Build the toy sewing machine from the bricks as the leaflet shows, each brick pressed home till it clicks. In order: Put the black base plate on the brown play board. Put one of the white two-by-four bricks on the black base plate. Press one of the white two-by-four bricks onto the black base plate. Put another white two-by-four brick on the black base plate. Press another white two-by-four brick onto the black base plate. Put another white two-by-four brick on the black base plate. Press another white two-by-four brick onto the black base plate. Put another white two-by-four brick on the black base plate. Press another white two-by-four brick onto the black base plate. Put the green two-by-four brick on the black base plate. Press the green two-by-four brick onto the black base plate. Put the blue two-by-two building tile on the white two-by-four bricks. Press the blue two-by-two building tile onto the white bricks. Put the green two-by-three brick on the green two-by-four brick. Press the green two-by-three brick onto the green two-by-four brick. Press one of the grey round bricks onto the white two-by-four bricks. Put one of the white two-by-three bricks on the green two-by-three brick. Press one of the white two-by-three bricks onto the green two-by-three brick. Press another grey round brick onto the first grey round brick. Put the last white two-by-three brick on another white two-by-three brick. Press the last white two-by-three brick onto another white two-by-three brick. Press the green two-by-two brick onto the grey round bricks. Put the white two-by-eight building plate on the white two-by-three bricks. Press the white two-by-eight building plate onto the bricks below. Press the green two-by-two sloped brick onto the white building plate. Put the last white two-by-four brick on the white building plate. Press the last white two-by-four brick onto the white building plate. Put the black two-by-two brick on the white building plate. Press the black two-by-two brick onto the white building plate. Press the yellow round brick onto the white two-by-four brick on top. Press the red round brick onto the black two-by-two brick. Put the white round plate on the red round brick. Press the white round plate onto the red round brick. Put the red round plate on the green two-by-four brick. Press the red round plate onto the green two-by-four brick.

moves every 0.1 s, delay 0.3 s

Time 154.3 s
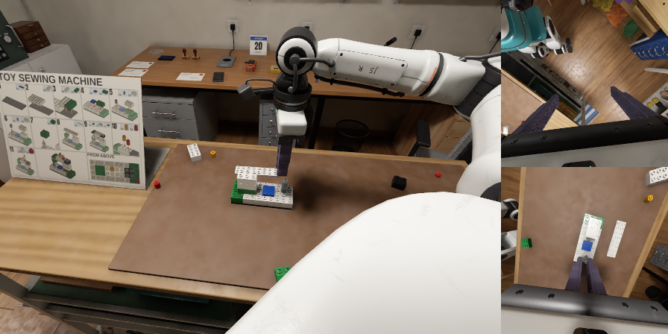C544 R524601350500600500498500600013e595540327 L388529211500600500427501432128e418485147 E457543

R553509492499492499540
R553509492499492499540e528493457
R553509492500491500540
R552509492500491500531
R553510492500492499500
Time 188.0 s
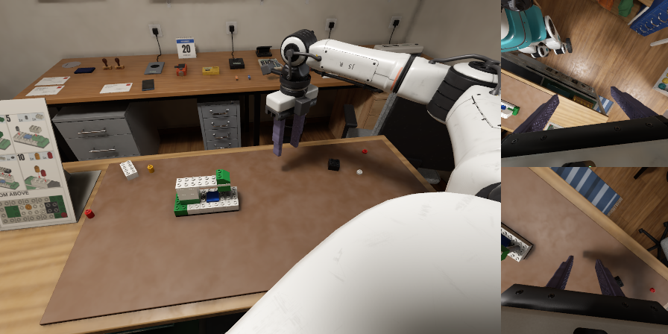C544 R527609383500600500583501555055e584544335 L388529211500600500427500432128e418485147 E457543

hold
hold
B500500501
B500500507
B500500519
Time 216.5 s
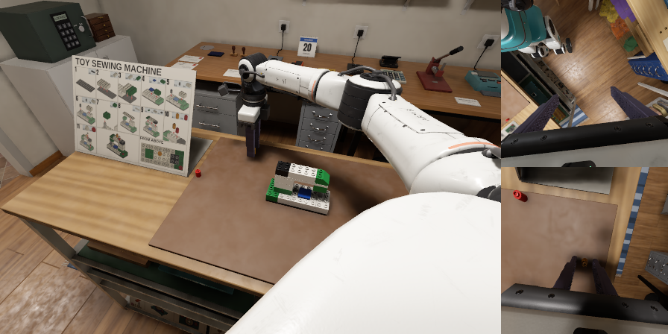C544 R502625400500600501531499595039e550551343 L388529211500600500427500432128e418485147 E457543

hold
hold
hold
hold
R500491499
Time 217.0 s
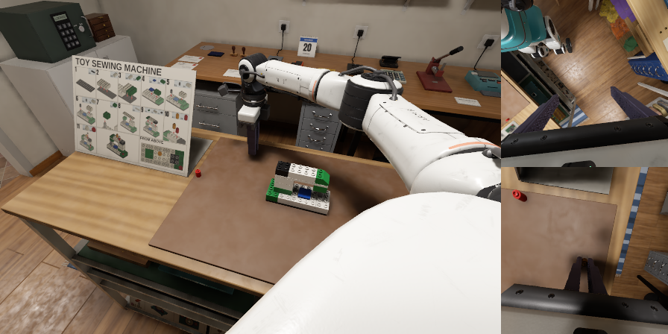C544 R501625400500600501531499595015e550551343 L388529211500600500427500432128e418485147 E457543

R502482498499500500500
R508470493
R515463486
R524464477
R531471469
R532475464
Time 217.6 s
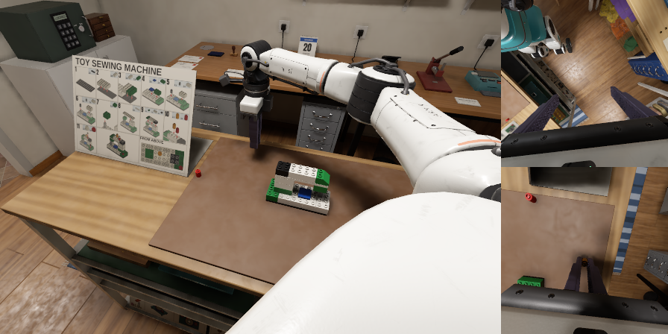C544 R505613397500600501531499595015e558546343 L388529211500600500427500432128e418485147 E457543

R530477460
R526479457
R523480455
R520482452
R518483451
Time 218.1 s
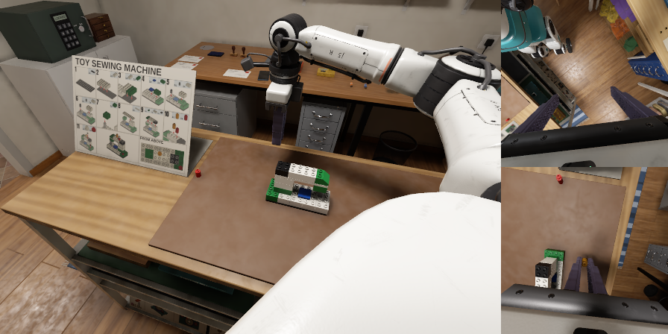C544 R520600380500600501531499595015e579542337 L388529211500600500427500432128e418485147 E457543

R517486452
R516491457
R511503472
R504513487
R500511496
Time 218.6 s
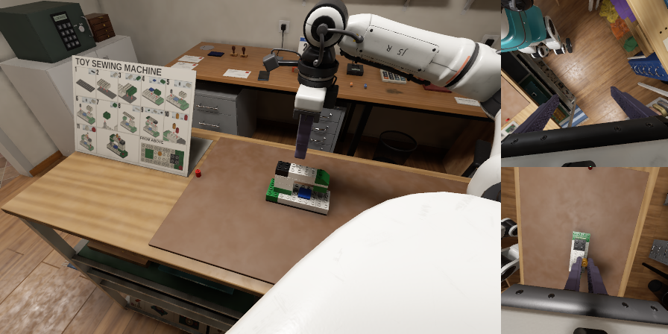C544 R531591352500600501531499595015e599538324 L388529211500600500427500432128e418485147 E457543

hold
R500500500
hold
R500501500
R501504500
R501507500500499500500
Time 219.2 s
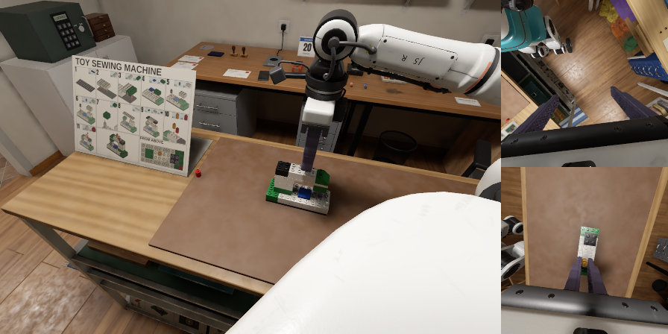C544 R532594349500600500531500595015e601538322 L388529211500600500427500432128e418485147 E457543

R501507500
R501505500
R501502500
R501501500
hold
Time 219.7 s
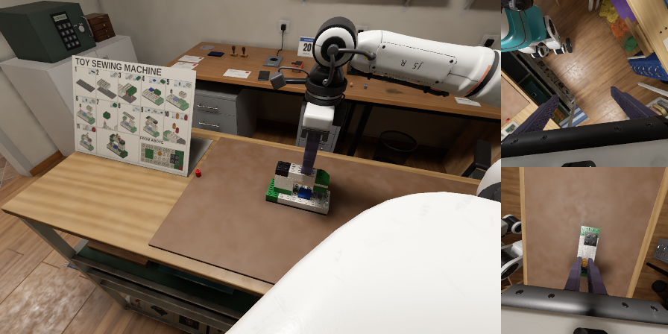C544 R533597349500600500530500595015e602538322 L388529211500600500427500432128e418485147 E457543

R500501501
R499501501
R498501500
hold
R499500499
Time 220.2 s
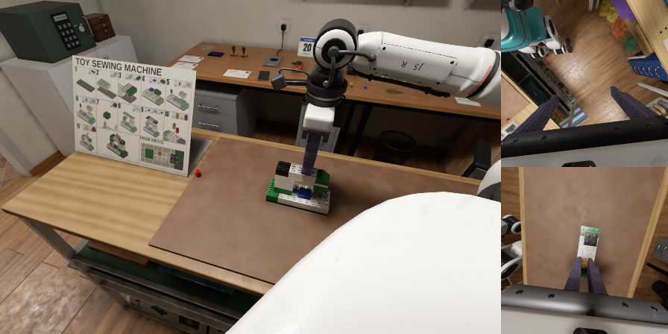C544 R533597349500600500530500595015e602538322 L388529211500600500427500432128e418485147 E457543

R500501499
R501501500
R500502500
R500503500
R499505500
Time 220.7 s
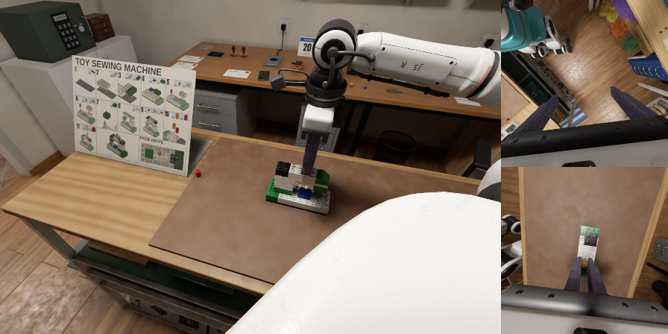C544 R533597349500600500530500595015e602538322 L388529211500600500427500432128e418485147 E457543

R499507500
R500506500
hold
hold
R500504500
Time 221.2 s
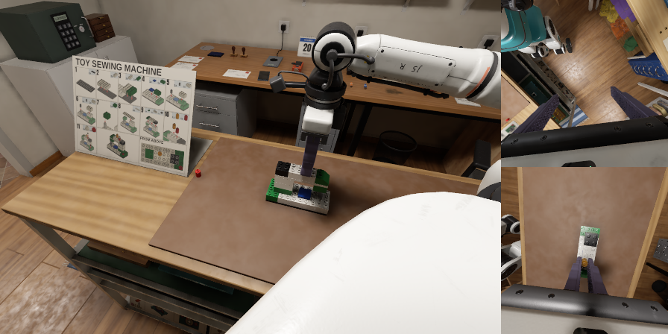C544 R533598349500600501530500595015e602538322 L388529211500600500427500432128e418485147 E457543

R500502500499500500514
hold
hold
R500501500
R500498500
R500491500
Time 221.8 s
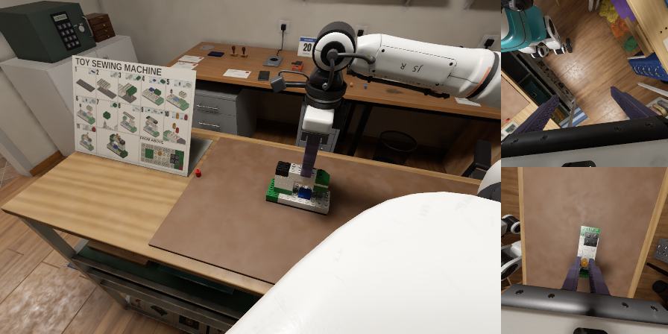C544 R533598349500600500530500595029e602538322 L388528211500600500427500432128e418485147 E457543

R499482501
R490474504500501500500
R479472507500502500500
R466490511500503499500e467502526 Le500500501
R456512515500505499500
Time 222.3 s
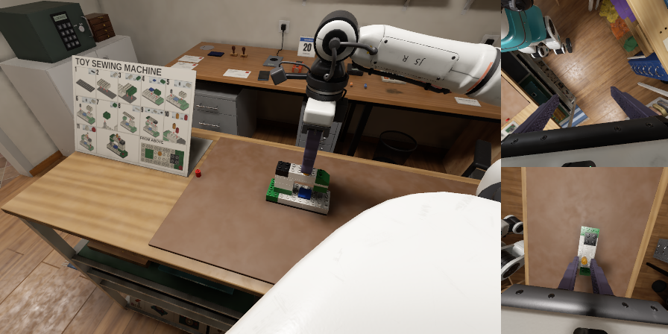C544 R531591350500600500531500595029e600538324 L388528211500600500427500432128e418485147 E457543

R452522517500505500500
R452524517501505500510
R452524517501505500500
R452524517501505501500
R452525517501505501500
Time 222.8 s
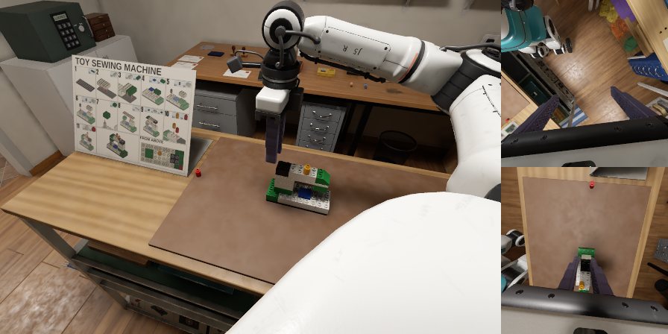C544 R508595357501600499538500592029e579541337 L388528211500600500427500432128e418485147 E457543

R452525517501505501500
R452524517501505501500
R453524517501505501500
R453524517501505501500
R456523516501505500500
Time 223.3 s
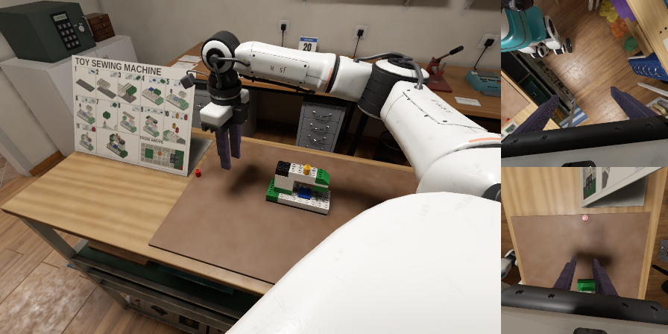C544 R482608366501600499547501588039e552546343 L388528211500600500427500432128e418485147 E457543

R466517512
R478511508502502501500
R490506505
hold
hold
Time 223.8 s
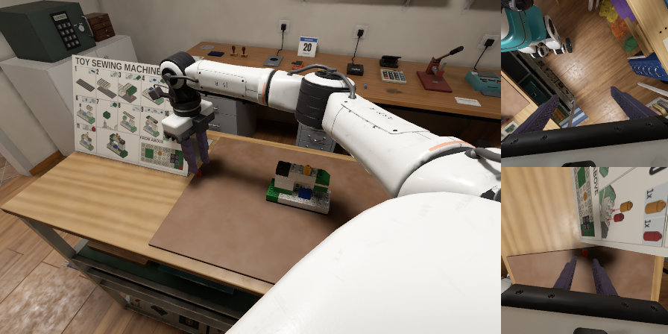C544 R463617372501600499553500585039e531549341 L388528211500600500427500432128e418485147 E457543

hold
R500507501
R500513501
R500516501
R500514501
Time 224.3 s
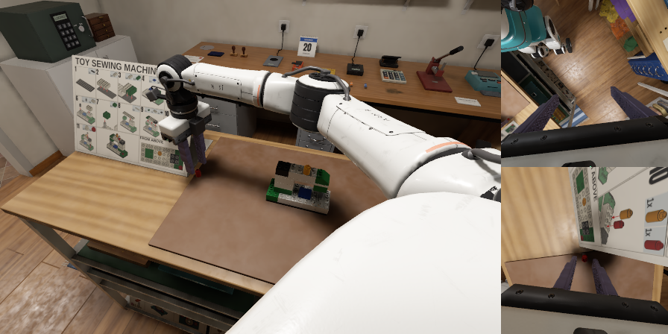C544 R461619373500600500554500584039e528550340 L388528211500600500427500432128e418485147 E457543

R500508500
hold
hold
R500500500500500500462
hold
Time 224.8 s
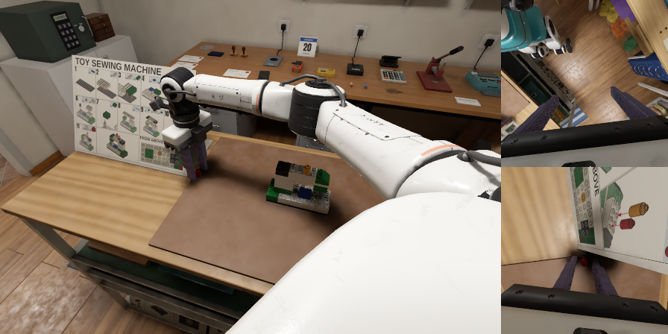C544 R461625374500600500554500584039e528553340 L388528211500600500427500432128e418485147 E457543

hold
hold
hold
hold
hold
hold
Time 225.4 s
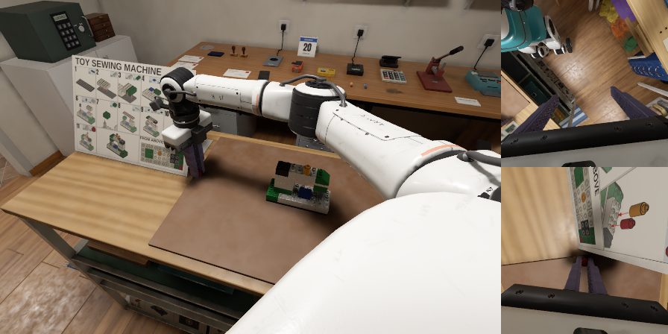C544 R461625374500600500554500584015e528553340 L388528211500600500427500432128e418485147 E457543

R500493500
R503484499
R513474496500499500500
R524468493499497500500
R535470490499495500500e543486507
R542476488499495500500
R546479486499495500500
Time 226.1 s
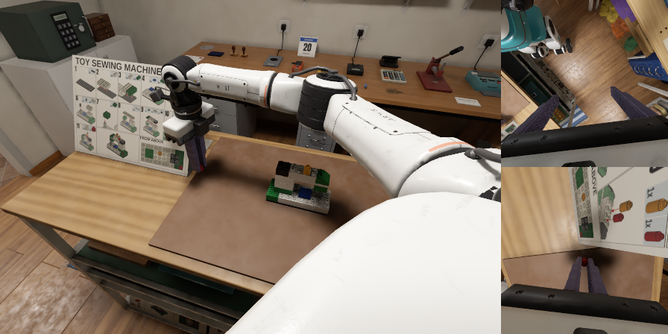C544 R465616372500600501553499585015e532550341 L388528211500600500427500432128e418485147 E457543

R546479486499495499500
R545479487499495499500
R546479487498495499500
R546479487499495499500
R546479486499495499500
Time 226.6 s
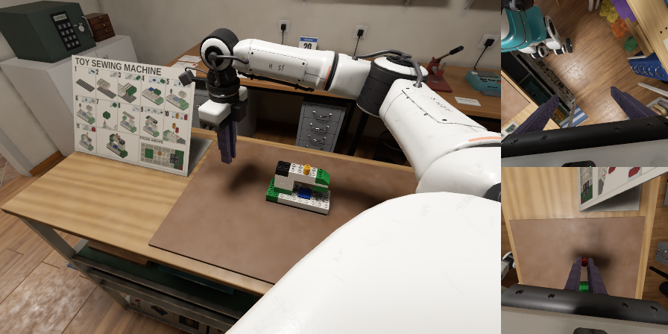C544 R490602365499600501543499590015e562544342 L388528211500600500427501432128e418485147 E457543

R546478486499495500500
R545480487499494500500
R543489488499495499500
R538500489499496499500
R523509493499497499500
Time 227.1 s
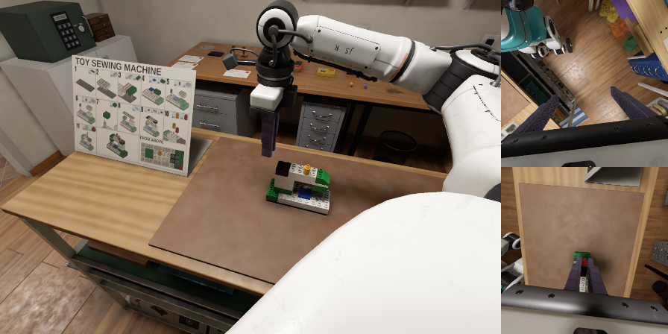C544 R515590358499600501534500594015e585540334 L388528211500600500427501432128e418485147 E457543

R508514497
R501510500
hold
hold
R500500500
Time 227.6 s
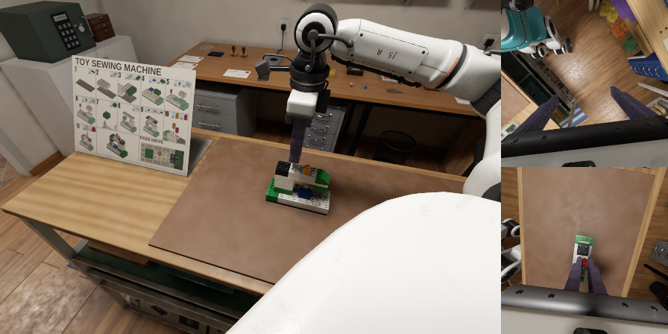C544 R526594355500600500530500595015e595539328 L388528211500600500427500432128e418485147 E457543

R500501500
R500503500
R501506501
R501506501
R500505500
R501503499
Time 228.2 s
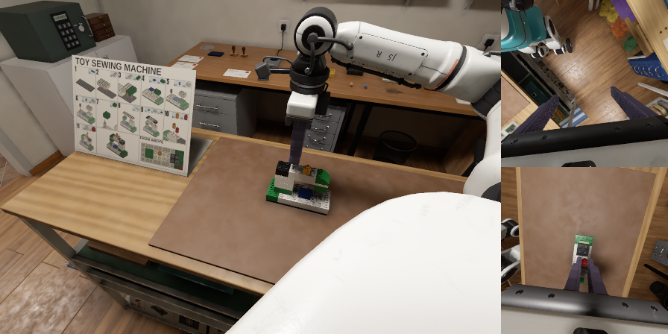C544 R526595355500600500530500595015e595539328 L388528211500600500427500432128e418485147 E457543

hold
R501501501
R499501502
R498501501
R497502500
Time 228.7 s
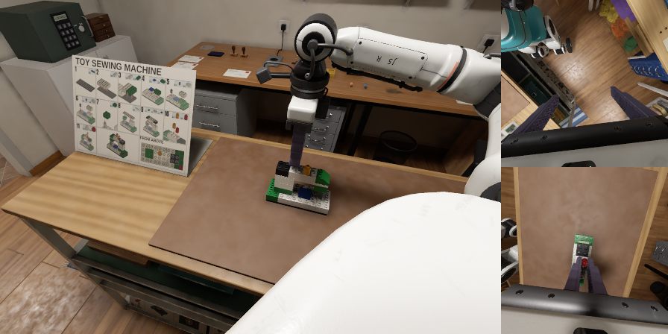C544 R526596355500600500530500595015e595539328 L388528211500600500427500432128e418485147 E457543

R498502499
R500502498
hold
R502502499
R502503500
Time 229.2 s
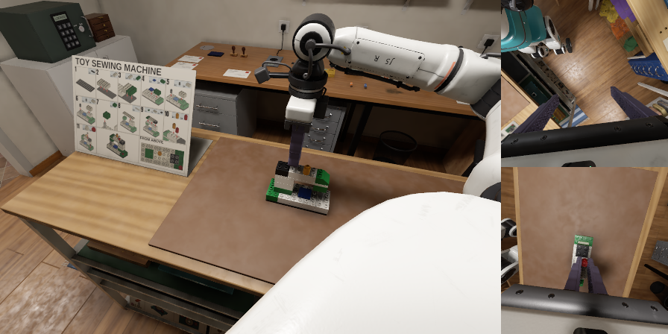C544 R526596356500600500530500595015e595540328 L388528211500600500427500432128e418485147 E457543

R500504501
R500506500500500500500
R500507500
R500506500
hold
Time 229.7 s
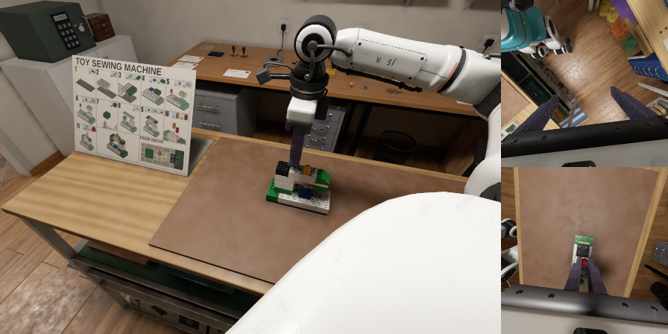C544 R526597355500600500530500595015e595540328 L388528211500600500427500432128e418485147 E457543

hold
R500504500
R500502500500500500514
R500501500
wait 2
R500499500
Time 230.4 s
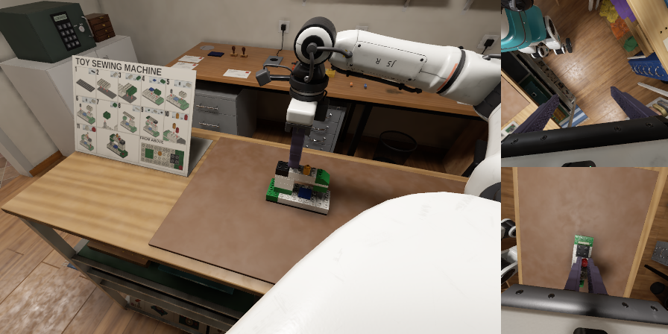C544 R526597355500600500530500595015e596540327 L388528211500600500427500432128e418485147 E457543

R500492500
R502484500
R511477498
R524475495
R537488492
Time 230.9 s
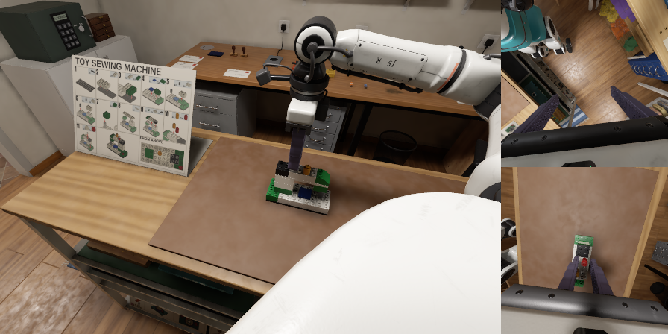C544 R526596355500600500530500595029e595539327 L388528211500600500427500432128e418485147 E457543

R545505491
R549513490e533495461
R549513490e530496458
R549513491e526499458
R549514490499500500510e522497457
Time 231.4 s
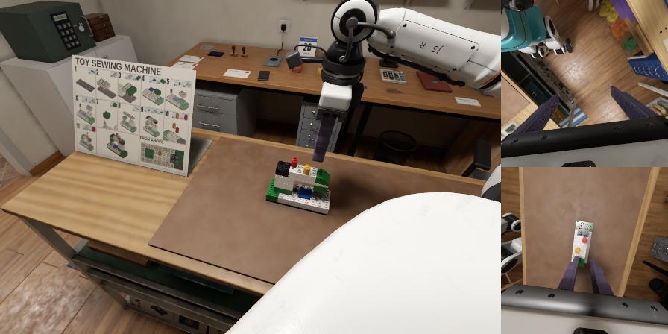C544 R544590352500600501530500595029e610536312 L388528211500600500427500432128e418485147 E457543

R549514490e518497458
R550514490500500499500
R549513491
R549513490
R549513490e506499465
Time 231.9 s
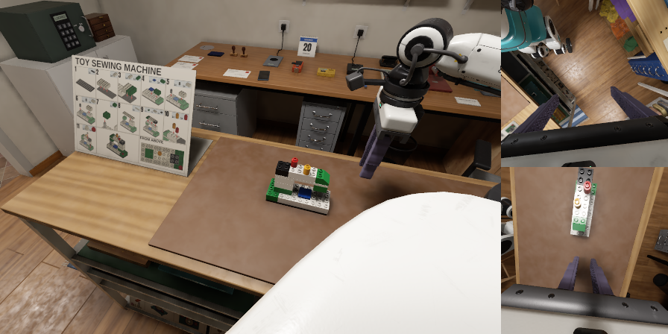C544 R571598347499600500530500595029e622535288 L388528211500600500427501432128e418485147 E457543

R549513490e504503469
R549513491e502503474
R549514491e501500476
R549514490e500501481
R549513490e500505482
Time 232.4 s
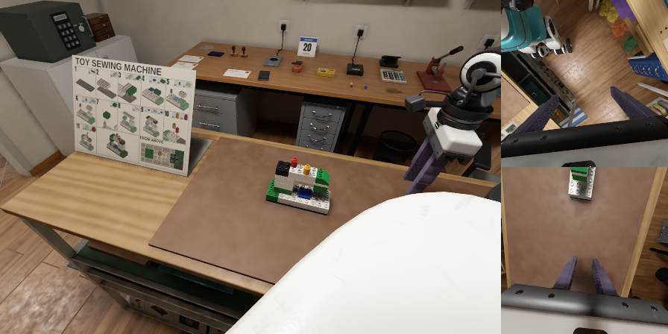C544 R598606341499600500530500595039e625535270 L388529211500600500427500432128e418485147 E457543

R549513491
R549513490
R547513490
R543512492e500506497
R533509494500500499500e501508500
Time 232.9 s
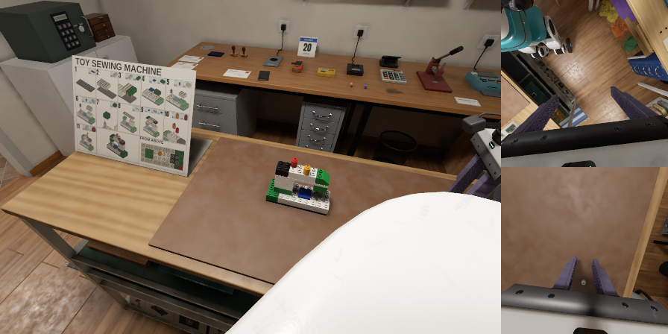C544 R622612337499600500530500595039e626537262 L388528211500600500427500432128e418485147 E457543

R521506496
R510503498
hold
hold
hold
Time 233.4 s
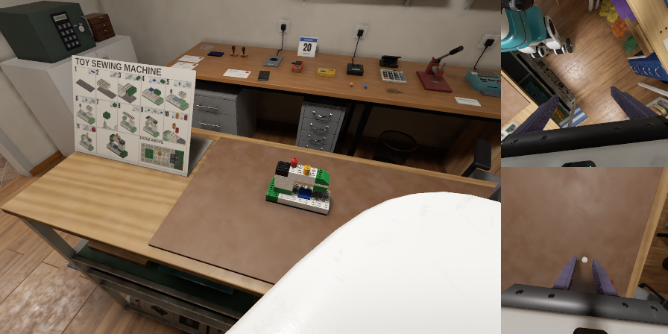C544 R643618333499600500530500595039e625539261 L388528211500600500427500432128e418485147 E457543

R500507500500500500497
R500515501500500500496
R500518501
R500516501
R500510500500500499497
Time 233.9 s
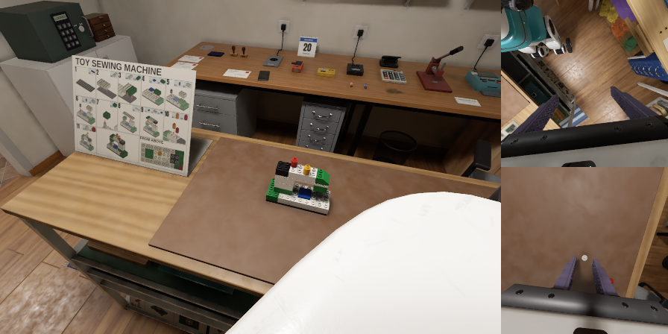C544 R643620333500600500530500595039e626540261 L388529211500600500427500432128e418485147 E457543

hold
R500500500500500500497
hold
R500500500500500500497
hold
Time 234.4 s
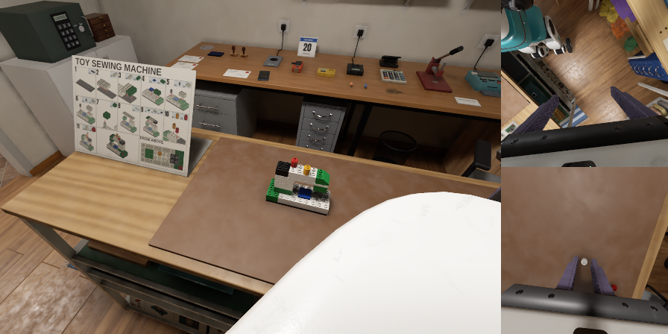C544 R643626333500600500530500595028e626542262 L388528211500600500427500432128e418485147 E457543

R500499500500500500497
hold
R500500500500500500497
hold
R500500500500500500497
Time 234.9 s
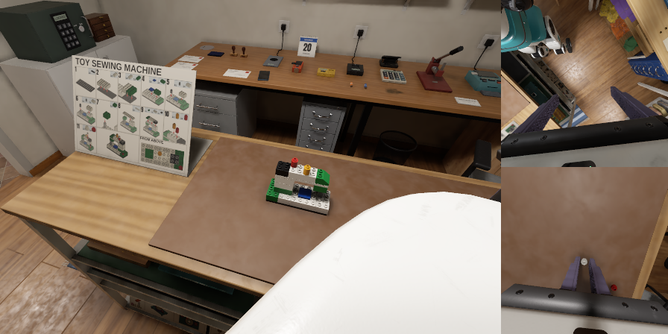C544 R643626333500600500530500595023e626542262 L388528211500600500427500432128e418485147 E457543

hold
R500500500500500500497
hold
hold
hold
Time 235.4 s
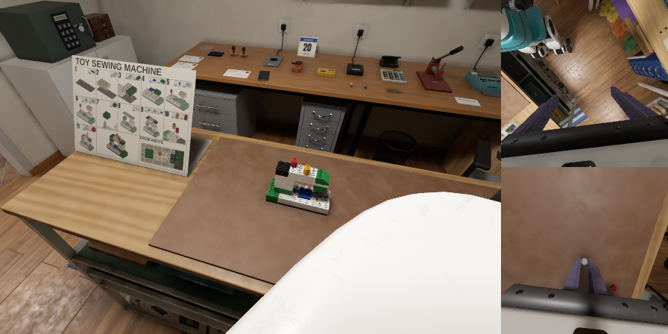C544 R643626333500600500530500595015e626542262 L388528211500600500427500432128e418485147 E457543

R500502500
R500503500500500500496
R500502500500500500509
hold
hold
hold
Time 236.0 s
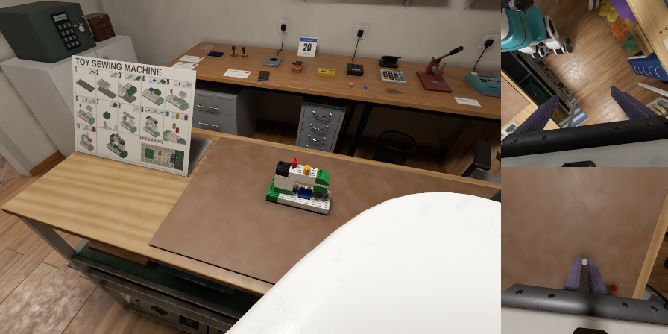C544 R643626333500600500530500595015e626542262 L388529211500600500427500432128e418485147 E457543

hold
hold
hold
R499493499500500500490
R497484500
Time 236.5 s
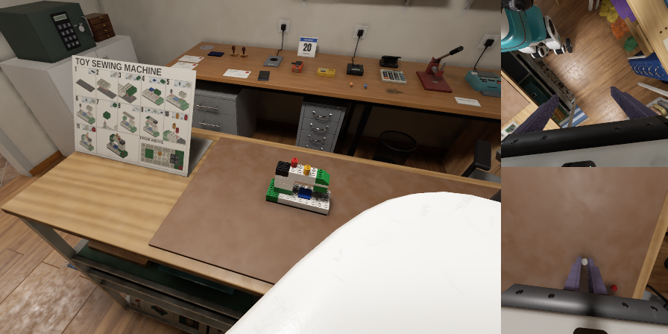C544 R643626333500600500530500595016e626542262 L388529211500600500427500432128e418485147 E457543

R489473502e501492497
R478467505
R464473507
R454483509499500501500
R451488510e500496510
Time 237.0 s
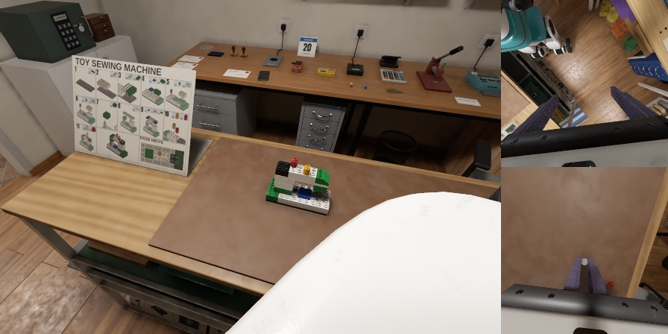C544 R640618334501600500530499595015e625539261 L388528211500600500427500432128e418485147 E457543

R450488510e501499511 Le500500500
R450488510e501500513
R450488510
R449489509
R450488510
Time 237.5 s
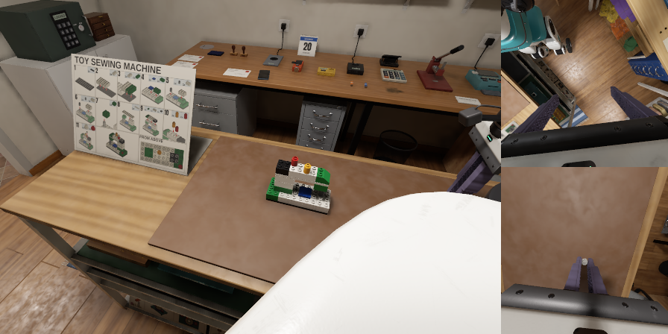C544 R612608339501600500530500595015e626535266 L388528211500600500427500432128e418485147 E457543

R450488510e497502530
R450488510
R450488510
R450489510
R450489510
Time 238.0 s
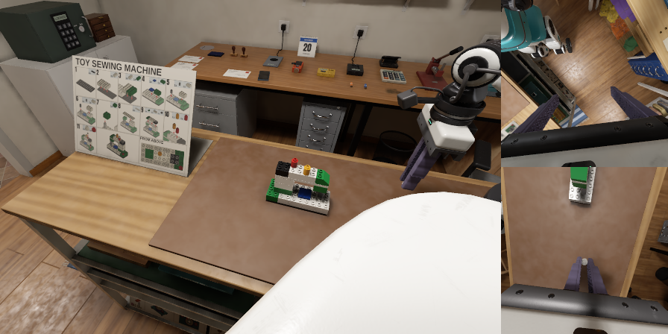C544 R587602344500600500530500595015e625534277 L388529211500600500427500432128e418485147 E457543

R450488510
R450488510
R450488510
R450488510
R451488509501499501500
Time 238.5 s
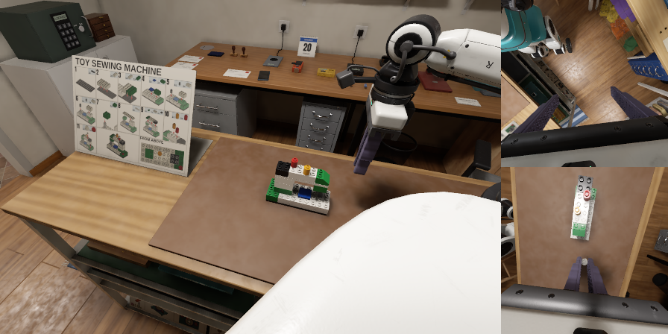C544 R559595349500600499530500595015e618534299 L388528211500600500427500432128e418485147 E457543

R452489509
R456492509
R470501507500500500500
R485509503
R495508501
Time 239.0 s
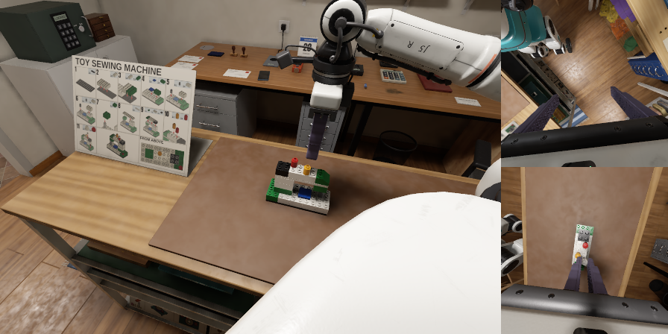C544 R530588354500600500529500596015e598539326 L388528211500600500427500432128e418485147 E457543

hold
hold
hold
R501503500
R501506500
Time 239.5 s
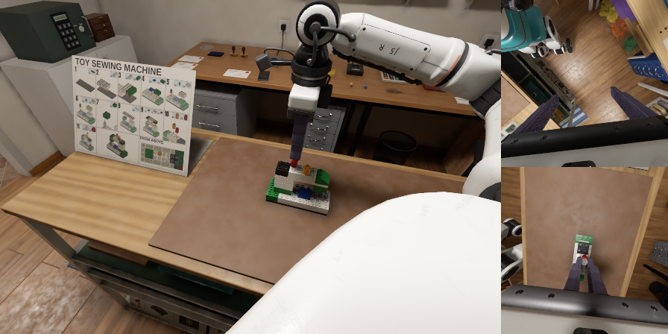C544 R526591355500600500529500596015e595539328 L388528211500600500427500432128e418485147 E457543

R500507500
R500506500
R501503500
hold
R501501500
R500501501
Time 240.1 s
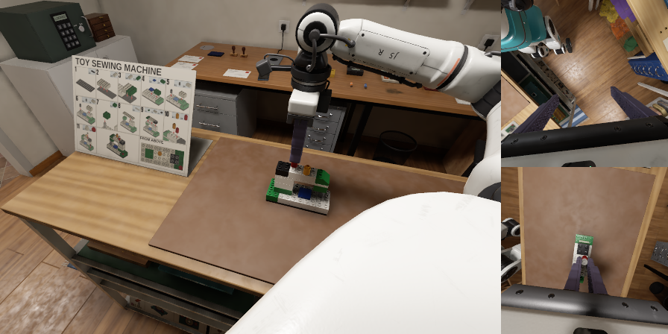C544 R526593355500600500529500596015e595540328 L388528211500600500427500432128e418485147 E457543

hold
R499501500
hold
R500501499
hold
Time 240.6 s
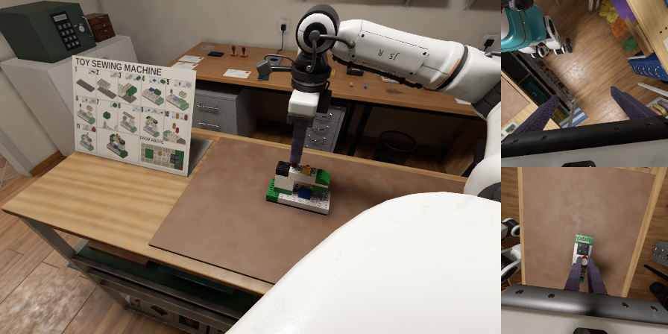C544 R526593355500600500529500596015e595540328 L388529211500600500427500432128e418485147 E457543

R501502500
hold
R500503500
R500506500
R500508500
hold
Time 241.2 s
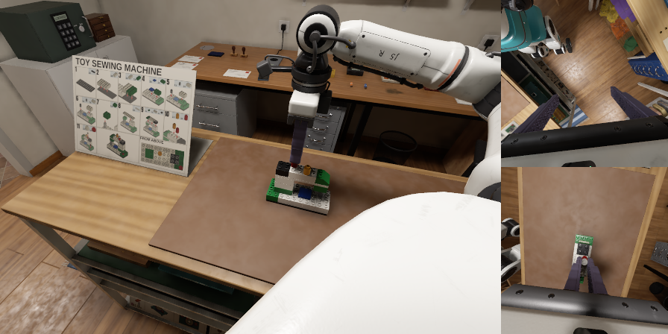C544 R526594355500600500529500596015e595540328 L388529211500600500427500432128e418485147 E457543

hold
hold
R500504500
R500501499499500500513
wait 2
R500501499500500500500
